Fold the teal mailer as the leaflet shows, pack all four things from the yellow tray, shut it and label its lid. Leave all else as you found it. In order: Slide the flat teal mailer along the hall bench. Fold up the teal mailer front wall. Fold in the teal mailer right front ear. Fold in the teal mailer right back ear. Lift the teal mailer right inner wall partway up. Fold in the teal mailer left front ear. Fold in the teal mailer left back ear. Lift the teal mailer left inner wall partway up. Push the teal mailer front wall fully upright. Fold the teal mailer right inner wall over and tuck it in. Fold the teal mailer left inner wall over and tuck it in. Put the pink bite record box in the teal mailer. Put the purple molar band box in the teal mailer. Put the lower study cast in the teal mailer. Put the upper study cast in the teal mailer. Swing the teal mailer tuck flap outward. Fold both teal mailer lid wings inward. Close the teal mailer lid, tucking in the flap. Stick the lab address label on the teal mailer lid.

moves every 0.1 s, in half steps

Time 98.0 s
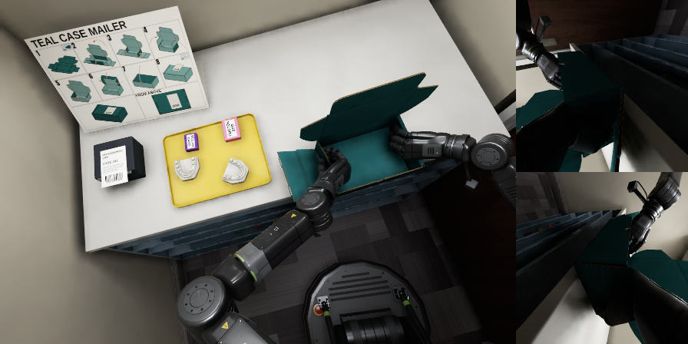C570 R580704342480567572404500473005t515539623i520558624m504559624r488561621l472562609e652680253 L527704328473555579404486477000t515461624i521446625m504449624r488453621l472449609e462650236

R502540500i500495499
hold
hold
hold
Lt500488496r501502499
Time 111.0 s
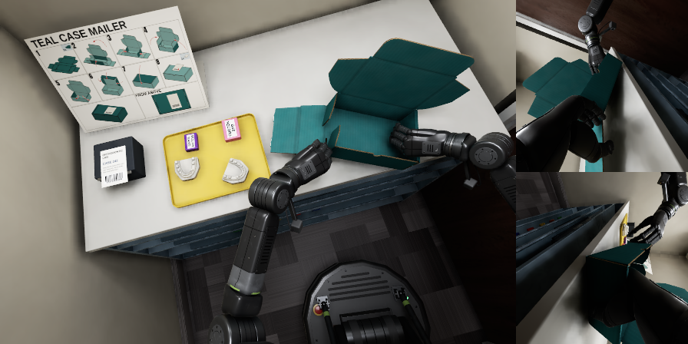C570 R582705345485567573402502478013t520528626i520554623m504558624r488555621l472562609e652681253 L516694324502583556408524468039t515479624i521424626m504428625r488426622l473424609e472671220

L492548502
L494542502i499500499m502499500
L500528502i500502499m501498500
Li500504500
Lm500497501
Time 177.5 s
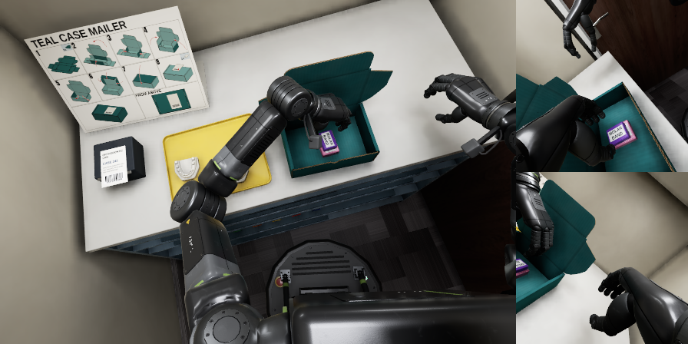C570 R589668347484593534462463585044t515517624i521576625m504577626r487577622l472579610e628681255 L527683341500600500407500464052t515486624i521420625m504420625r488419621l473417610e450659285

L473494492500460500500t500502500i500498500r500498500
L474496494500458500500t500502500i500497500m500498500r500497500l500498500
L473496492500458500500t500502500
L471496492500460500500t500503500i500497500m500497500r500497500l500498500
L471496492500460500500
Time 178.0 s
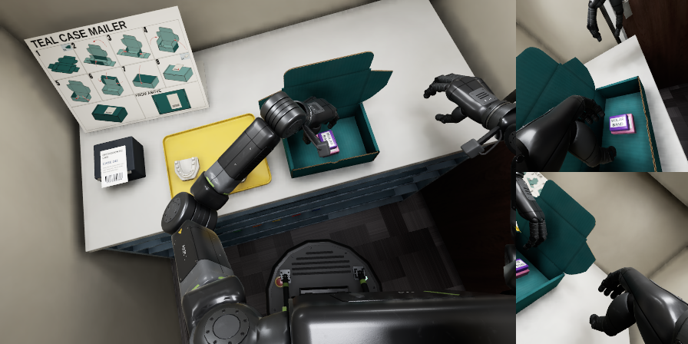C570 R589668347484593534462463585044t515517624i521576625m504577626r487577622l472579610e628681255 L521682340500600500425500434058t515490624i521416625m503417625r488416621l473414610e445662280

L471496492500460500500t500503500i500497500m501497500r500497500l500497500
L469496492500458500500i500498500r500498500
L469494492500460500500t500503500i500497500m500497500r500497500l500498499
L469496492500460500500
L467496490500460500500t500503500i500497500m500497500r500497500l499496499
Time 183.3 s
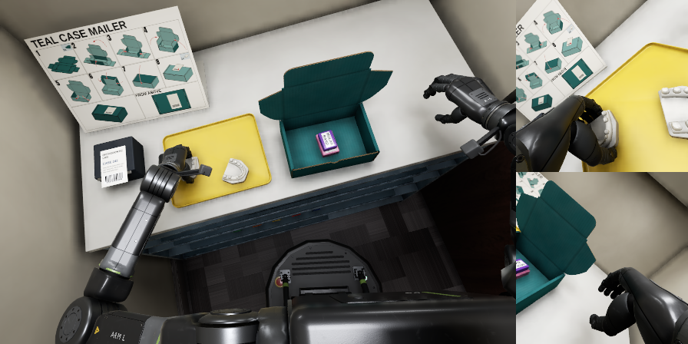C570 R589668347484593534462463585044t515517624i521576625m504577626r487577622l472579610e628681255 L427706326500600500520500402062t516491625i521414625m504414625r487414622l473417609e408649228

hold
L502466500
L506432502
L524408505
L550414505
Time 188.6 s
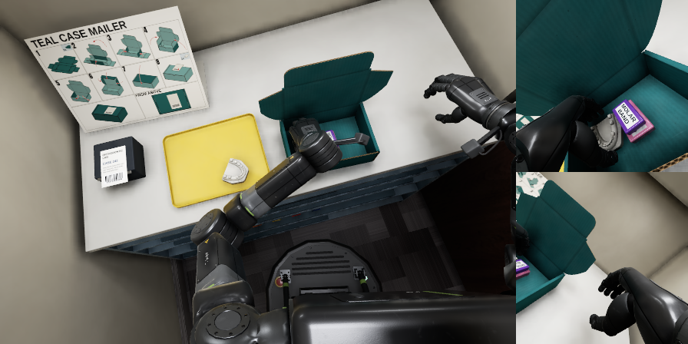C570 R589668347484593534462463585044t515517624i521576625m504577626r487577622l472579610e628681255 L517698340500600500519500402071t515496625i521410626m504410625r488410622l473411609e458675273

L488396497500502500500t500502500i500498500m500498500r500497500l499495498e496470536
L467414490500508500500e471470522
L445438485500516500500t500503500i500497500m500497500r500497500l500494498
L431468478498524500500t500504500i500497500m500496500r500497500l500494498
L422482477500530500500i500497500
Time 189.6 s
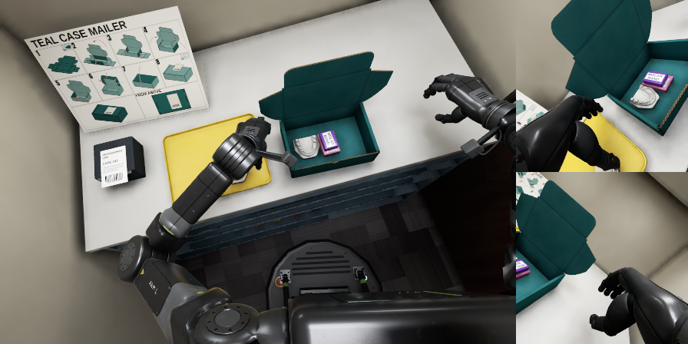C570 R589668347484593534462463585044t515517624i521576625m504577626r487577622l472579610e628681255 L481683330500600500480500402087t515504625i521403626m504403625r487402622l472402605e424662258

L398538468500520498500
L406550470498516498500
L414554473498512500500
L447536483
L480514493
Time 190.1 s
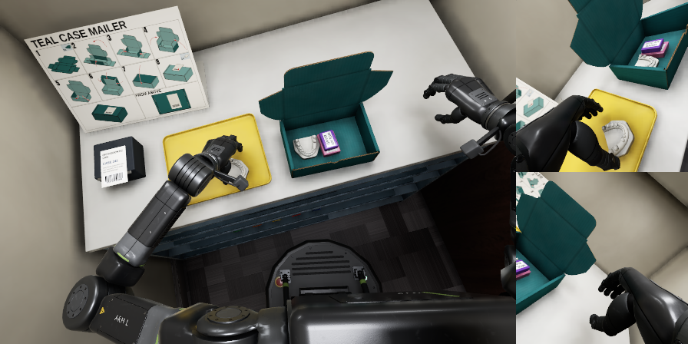C570 R589668347484593534462463585044t515517624i521576625m504577626r487577622l472579610e628681255 L462694323500600500469500405087t515504625i521403626m504403625r487402622l472402605e409649237

hold
hold
hold
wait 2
L502500502
hold
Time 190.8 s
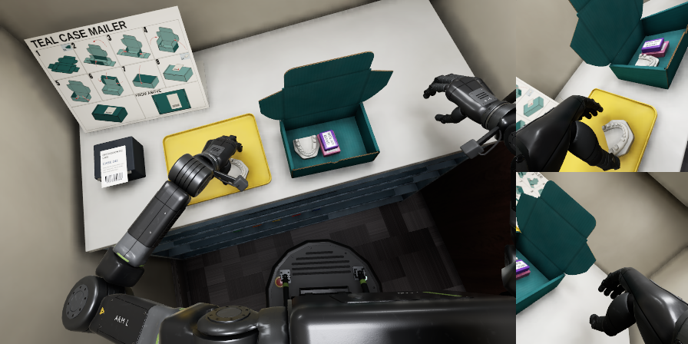C570 R589668347484593534462463585044t515517624i521576625m504577626r487577622l472579610e628681255 L462694324500600500470500405087t515504625i521403626m504403625r487402622l472402605e409649237

hold
L502498500
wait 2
L502528498502502500500t500502500i500498500m500498500r500498500l500498500
L502558496502504500500
L502570496500504500500t500501500
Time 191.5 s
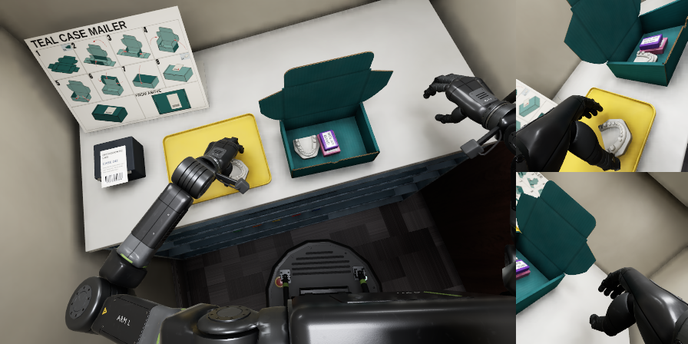C570 R589668347484593534462463585044t515517624i521576625m504577626r487577622l472579610e628681255 L462699323500600500468500405090t515506625i522401626m504401625r487401622l472401605e410651236

L500554498
L500530500
hold
hold
Lt500498500i499502500m500503500r500502500l500503501
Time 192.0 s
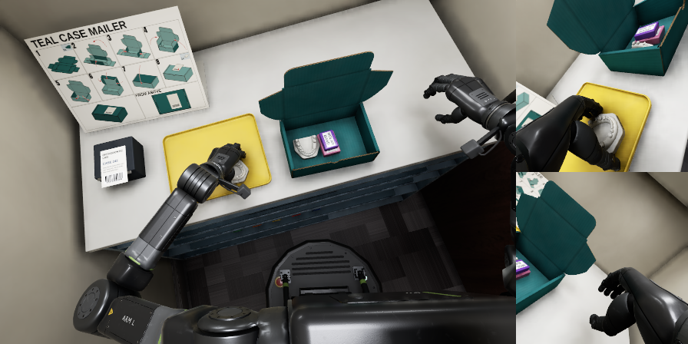C570 R589668347484593534462463585044t515517624i521576625m504577626r487577622l472579610e628681255 L462706323500600501467501405090t515505625i522401626m504401625r487400622l472402606e411654235

Lt500492500i499508500m500509500r500507500l500508503
Lt500489500i500511500m500512500r500511500
Lt500490500i500510500m500511501r500511500l500505501
Lt500502500i500503500m500505501r500504500
Lt500499500i500499500m500501500r500504500
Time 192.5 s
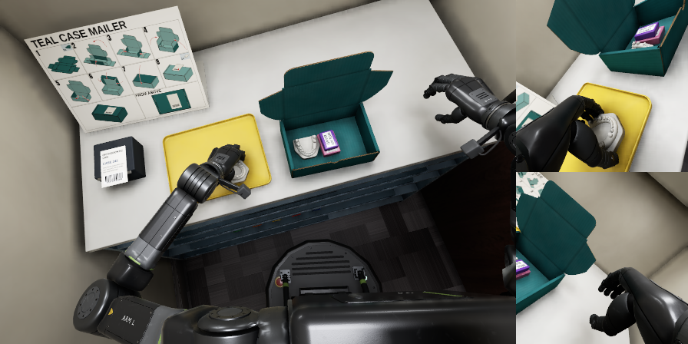C570 R589668347484593534462463585044t515517624i521576625m504577626r487577622l472579610e628681255 L462706323500600501467501405074t515500625i521411626m504411626r487412622l474416610e411654235

Lt500492501i500501500r500501500
Lt500486500i500505500m500502499r500501500
Lt500486500m500503500r500502500
Li500506500m500505500
Li500507500l499498499
Ll499498499
Ll499498499
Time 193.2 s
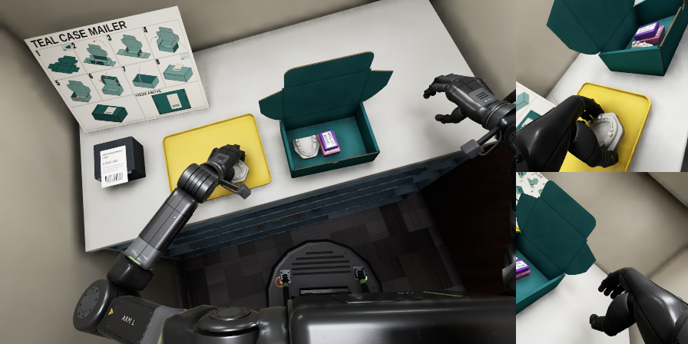C570 R589668347484593534462463585044t515517624i521576625m504577626r487577622l472579610e628681255 L462706323500600500467500405071t515497625i521411625m503411625r487412622l474418611e411654235

Ll499497498
L500482500
L500450500
L510418505500498500500
L529402510500496500500
L553410517500490500500
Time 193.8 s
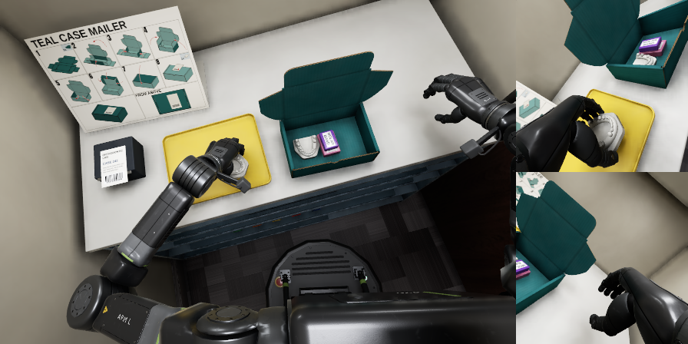C570 R589668347485593534462463585044t515517624i521576625m504577626r487577622l472579610e628681255 L463696324500600500468500405071t516497625i521411625m503411625r487412622l474418611e410651238

L580430525500486500500
L600450532500482500500
L608464535500480500500
L610478533500480500500
L614490531500480500500
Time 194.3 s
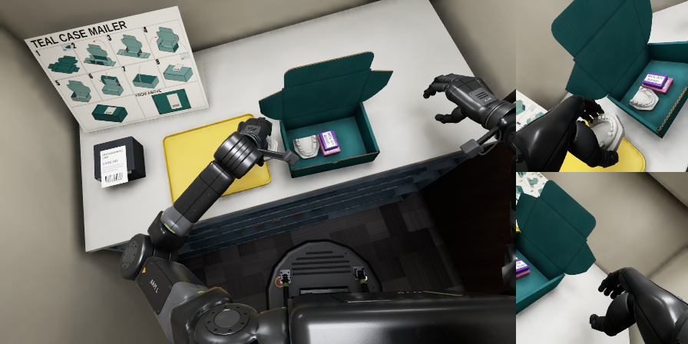C570 R589668347485593534462463585044t515517624i521576625m504577626r487577622l472579610e628681255 L488682332500600500484500401071t516497625i521411625m503411625r487412622l474418611e428663261

L612496529500480500500
L614500529500480500500
L612500529500480500500e608512570
L614502527500480500500e610504561
L612504525500480500500e607496554
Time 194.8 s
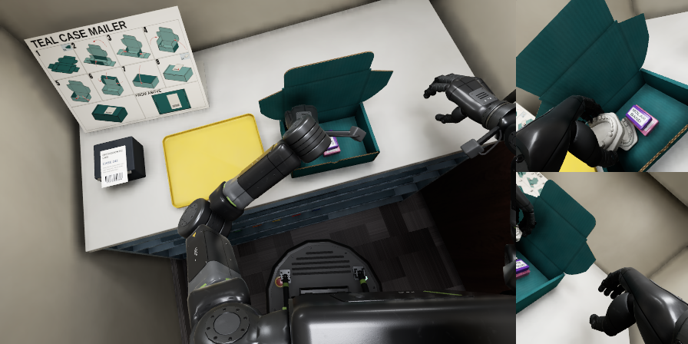C570 R589668347484593534462463585044t515517624i521576625m504577626r487577622l472579610e628681255 L517682339500600499502499400071t516497625i521411625m503411625r487412622l474417611e455669279

L612506525500480500500t498487500i499506500m501505500l499497498e599480554
L610508525502482500500e597476546
L610510525502482500500e604478534
L585510517502486500500
L545504507500492500500
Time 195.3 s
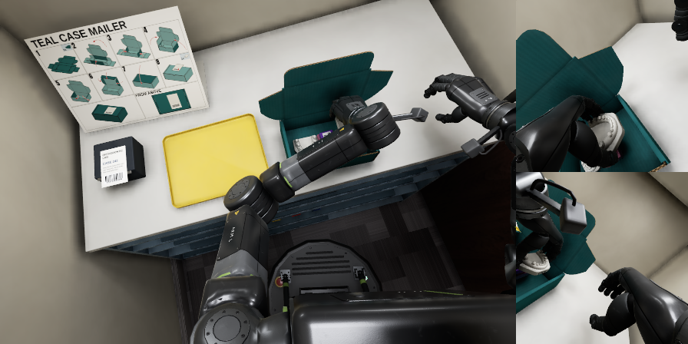C570 R589668347484593534462463585044t515517624i521576625m504577626r487577622l472579610e628681255 L544685345499600500518500402071t515497625i521411625m504411625r487412622l474418611e481664289

hold
hold
L496498498502500498500
hold
hold
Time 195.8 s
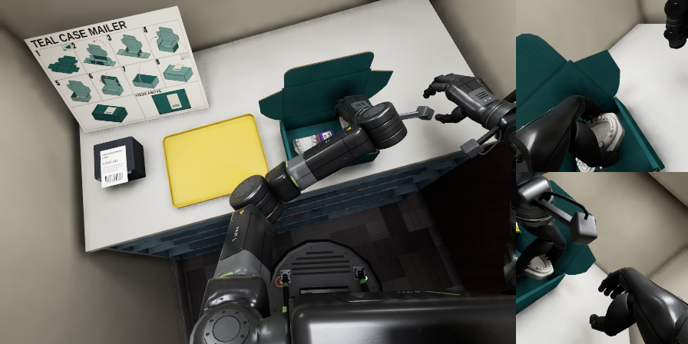C570 R589668347484593534462463585044t515517624i521576625m504577626r487577622l472579610e628681255 L545685346500600500519500402071t515497625i521411625m504411625r487412622l474418611e483664289

Lt500487500l499496498
hold
L494496496
hold
hold
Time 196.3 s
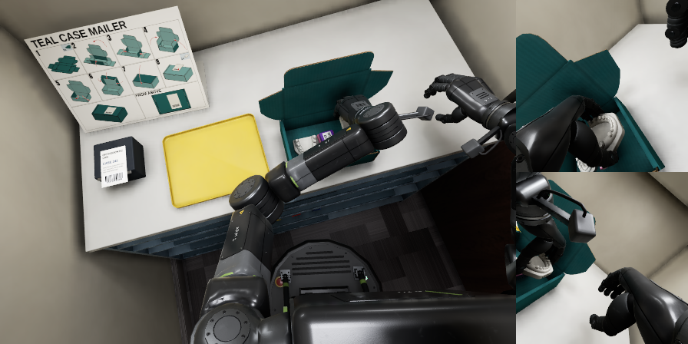C570 R589668347484593534462463585044t515517624i521576625m504577626r487577622l472579610e628681255 L545685346500600500519500402071t515497625i521411625m504411625r487412622l474417611e482664289

hold
L498524498
L498554496
L496572496
L498568496
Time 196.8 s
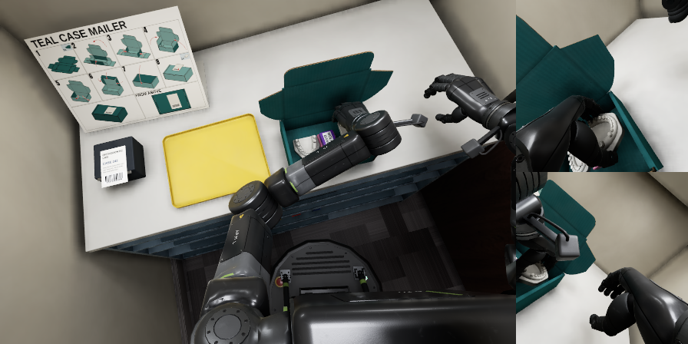C570 R589668347484593534462463585044t515517624i521576625m504577626r487577622l472579610e628681255 L545694345500600500519500402071t515497625i521411625m504411625r487412622l474417611e481667286

L498560496
L498550496
L492536496e490508493
L486524497500500500500t501490500i500505500m500503499r501502500l500501500
L486510497t500497500i500502500m500501500r500501500l500499500
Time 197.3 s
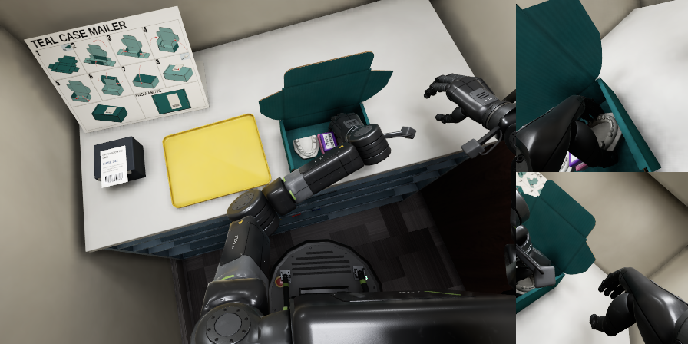C570 R589668347484593534462463585044t515517624i521576625m504577626r487577622l472579610e628681255 L544706345500600500519500402071t515497625i521411625m504411625r487412622l474418611e479671283

L494502496t499500500i500499500m500499500r500499500
Lt499501500i500498500m500498500r500498500l499497499
Lt499501500i500498500m500498500r500497500l500498499
Lt500502500i500498500m500497500r500497500l500497499
Lt500502500i500498500r500497500l499496499
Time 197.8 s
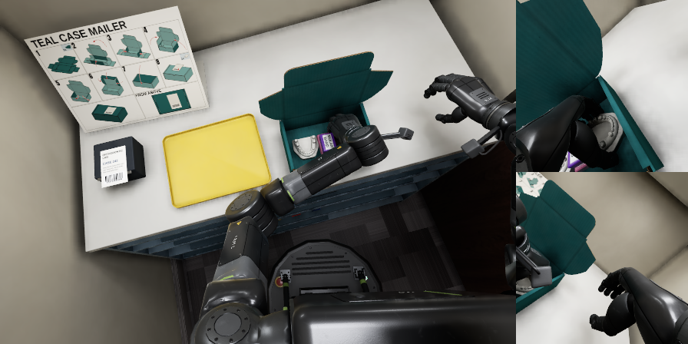C570 R589668347484593534462463585044t515517624i521576625m504577626r487577622l472579610e628681255 L543706345500600500519500402076t515499624i521409625m504409625r487409622l475417611e479671283

Lt500501500l499495499
hold
Ll499498499
hold
hold
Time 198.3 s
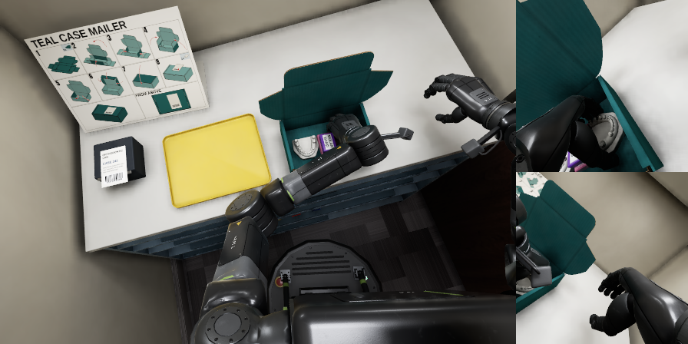C570 R589668347484593534462463585044t515517624i521576625m504577626r487577622l472579610e628681255 L543706345500600500519500402078t515501624i521407625m504407625r487408622l474413610e479671282

R494498498t500499500i500501500r500501500l500501500 L498466500
R490500501t500498500i500502500m500501500 L500432500m500499500l500499500
R488500501498502498500r500501500 L506402500i500498500m500498500r500498500l500496499
R488500501t500498500m500502500r500502500l500502500 L508390500t500499500i500499500m500499500r500499500l499495499
R488500501 L492388494502506500500m500501500l499495499e496462532
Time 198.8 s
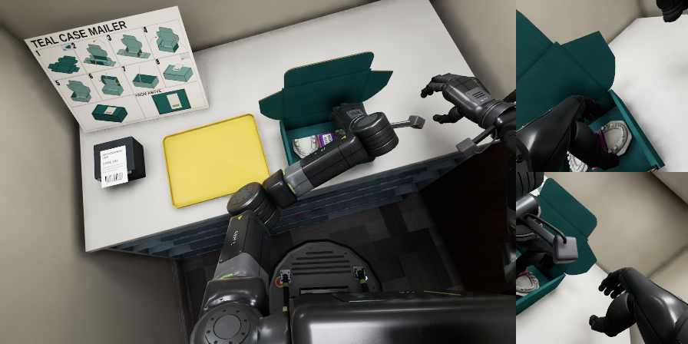C570 R588668347485593533463464585047t515516624i521578625m504578626r487578622l472580610e627681256 L544690345500600500519500402079t515500624i521406625m504406625r487407622l473409609e481666287

R488500499498502500500t500498500i500501500m500502500r500502500 L467394488506514500500t500497500i500503500m500503500r500502500l499498500e464464528
R488500499 L437412480512522499500t500495500m500501500e411462523
R488500499i500502500r500501500l500502499 L414428471514528499500t500487501i500507501m500503500r500505500l500503501e373454514
R488500501498500498500m500501500r500501500 L400444466516534499500t500496500i500504500m500504500r500503500e355460491
R488500501498502498500t501498500i500502500m500501500r500502500l500502500 L398452464516536499500t500492500i500505500r500506500l500505501e360476465
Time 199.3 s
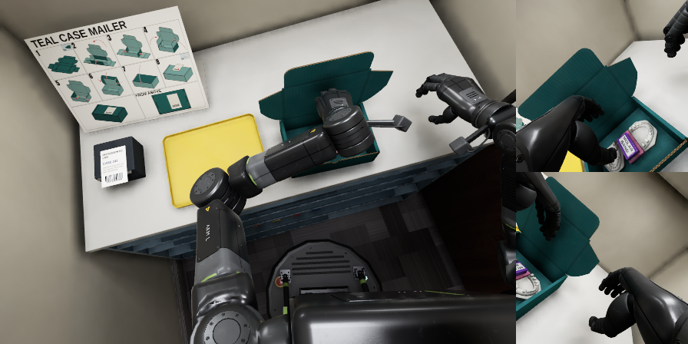C570 R585669348486594532463465586051t514514624i521580625m504580626r487580622l472583609e626681257 L529669341502599510499510401065t515491625i521412626m504410625r487411622l472410609e458656291

R490500501 L398462464516536499500t500502499i500499499r500501500e362484442
R490500499t500498500i500502500m500502500l500501500 L398466466516536499500t500498500i500504500m500505500r500505500l500504500
R490500499498502500500t500499500i500501500r500501500 L396470466516536499500t500499500i500504500m500505500r500504500l500503500
R490502499498502498500 L400474468516534499500i500505500m500505500
L435484478510522499500t500492500i500503500m500501500
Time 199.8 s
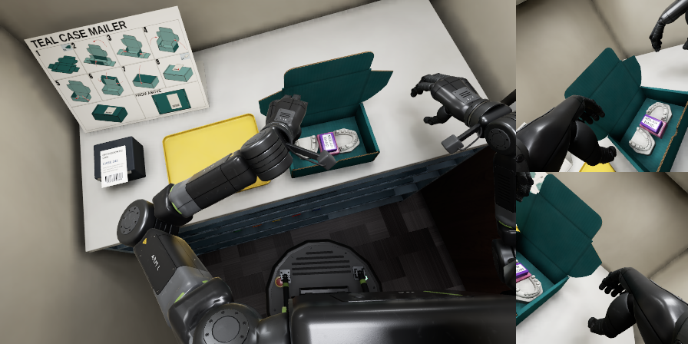C570 R583670348487594530465467587055t515512624i521582625m504582626r487582622l472584609e624681259 L504661333508597523469524408057t515489625i521417625m504416625r488417622l473416609e424650272

L473492490t501485499i500506500m500503500
Lt500501500i499500500m500501500
L504500502500498500500i500499500
Li500497500
hold
